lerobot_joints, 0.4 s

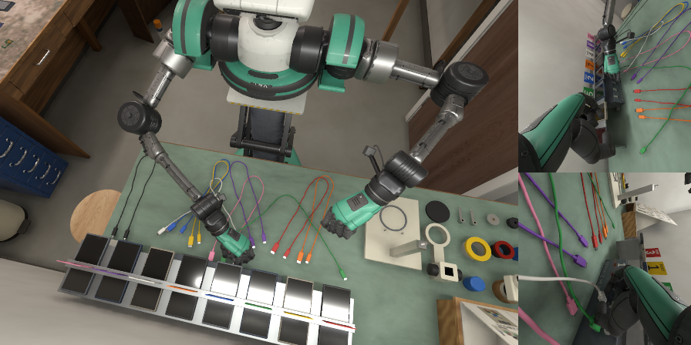R joints 68 29 -83 84 57 -29 -40, 598 19 40, 62 1 -78, 2 100 3, 9, tips 19 30 107, 18 62 108, 6 45 63, -10 43 56, -22 42 51. L joints 88 85 -76 119 97 -53 -40, 480 286 232, 34 16 -93, -42 91 0, 14, tips 17 -26 106, 17 -67 108, 7 -44 74, -10 -40 66, -22 -39 60. Torso joints 265. Base. Camera 671 110 909, -41 -9 -91, -20 98 0
{"right_j1.pos": 68.1, "right_j2.pos": 29.0, "right_j3.pos": -82.9, "right_j4.pos": 84.0, "right_j5.pos": 57.3, "right_j6.pos": -28.7, "right_j7.pos": -40.2, "right_grip.pos": 9, "right_thumb_x.pos": 18.8, "right_thumb_y.pos": 29.9, "right_thumb_z.pos": 107.0, "right_index_x.pos": 17.7, "right_index_y.pos": 62.1, "right_index_z.pos": 108.3, "right_middle_x.pos": 6.2, "right_middle_y.pos": 44.9, "right_middle_z.pos": 62.7, "right_ring_x.pos": -10.0, "right_ring_y.pos": 43.2, "right_ring_z.pos": 55.8, "right_little_x.pos": -21.8, "right_little_y.pos": 41.6, "right_little_z.pos": 50.6, "left_j1.pos": 88.3, "left_j2.pos": 85.3, "left_j3.pos": -76.4, "left_j4.pos": 118.5, "left_j5.pos": 96.9, "left_j6.pos": -53.4, "left_j7.pos": -40.4, "left_grip.pos": 15, "left_thumb_x.pos": 17.0, "left_thumb_y.pos": -26.1, "left_thumb_z.pos": 106.4, "left_index_x.pos": 17.2, "left_index_y.pos": -67.4, "left_index_z.pos": 107.8, "left_middle_x.pos": 6.5, "left_middle_y.pos": -43.6, "left_middle_z.pos": 74.5, "left_ring_x.pos": -10.2, "left_ring_y.pos": -39.9, "left_ring_z.pos": 65.8, "left_little_x.pos": -21.7, "left_little_y.pos": -38.9, "left_little_z.pos": 59.6, "t1.pos": 265.2, "forward.pos": 0.0, "left.pos": 0.0, "turn_left.pos": 0.0}

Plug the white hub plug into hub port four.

{"right_j1.pos": 69.4, "right_j2.pos": 29.1, "right_j3.pos": -83.8, "right_j4.pos": 84.0, "right_j5.pos": 68.3, "right_j6.pos": -32.4, "right_j7.pos": -45.3, "right_grip.pos": 11, "right_thumb_x.pos": 19.0, "right_thumb_y.pos": 29.3, "right_thumb_z.pos": 107.0, "right_index_x.pos": 17.8, "right_index_y.pos": 64.0, "right_index_z.pos": 108.3, "right_middle_x.pos": 6.2, "right_middle_y.pos": 43.9, "right_middle_z.pos": 67.7, "right_ring_x.pos": -10.0, "right_ring_y.pos": 41.2, "right_ring_z.pos": 59.8, "right_little_x.pos": -21.8, "right_little_y.pos": 40.6, "right_little_z.pos": 54.6, "left_j1.pos": 88.3, "left_j2.pos": 85.3, "left_j3.pos": -76.4, "left_j4.pos": 118.5, "left_j5.pos": 96.9, "left_j6.pos": -53.4, "left_j7.pos": -40.4, "left_grip.pos": 15, "left_thumb_x.pos": 17.5, "left_thumb_y.pos": -25.2, "left_thumb_z.pos": 106.7, "left_index_x.pos": 17.1, "left_index_y.pos": -67.2, "left_index_z.pos": 107.8, "left_middle_x.pos": 5.7, "left_middle_y.pos": -43.0, "left_middle_z.pos": 73.8, "left_ring_x.pos": -10.3, "left_ring_y.pos": -39.8, "left_ring_z.pos": 65.8, "left_little_x.pos": -21.2, "left_little_y.pos": -38.8, "left_little_z.pos": 58.8, "t1.pos": 265.2, "forward.pos": -0.2, "left.pos": 0.0, "turn_left.pos": 0.0}
